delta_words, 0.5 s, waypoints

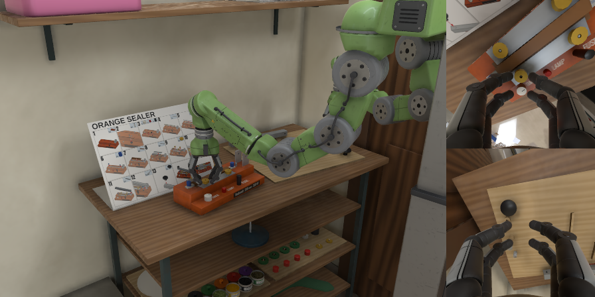R 467 581 1646, 0 100 0, -93 0 -36, 28, tips 18 -22 146, 18 22 146, -18 22 147, -18 -22 147. L -64 623 1250, 0 100 0, 99 0 13, 24, tips 18 20 147, 18 -21 147, -18 -20 147, -18 20 147. Base. Camera 716, 0 38 92, 100 1 0

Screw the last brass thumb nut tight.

R right 0t500500500i500500500m500501500r500500500 L left 2 down 6 cw 6 close 21t500489497i500514496m500513496r500486496 B500500500
